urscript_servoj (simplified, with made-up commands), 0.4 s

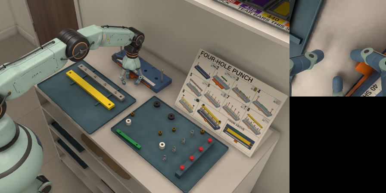R joints 0 75 39 0 71 3, 649 5 22, -17 1 -99, 98 -5 -17, 49, tips 0 -33 146, 28 14 146, -29 17 146. Torso joints 319. Base. Camera -118 -868 1125, 49 48 -73, 70 -71 0
servoj([-0.0053, 1.3103, 0.6771, 0.0075, 1.2472, 0.0526])
rq_move(167)
set_thumb([0.000, -0.033, 0.146])
set_index([0.028, 0.014, 0.146])
set_middle([-0.029, 0.017, 0.146])
set_torso([0.319])
set_base([0.000, 0.000, 0.0000])

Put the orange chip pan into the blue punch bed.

servoj([-0.0055, 1.2951, 0.7056, 0.0067, 1.2344, 0.0554])
rq_move(162)
set_index([0.029, 0.020, 0.147])
set_middle([-0.029, 0.017, 0.147])
set_base([0.000, 0.000, 0.0001])
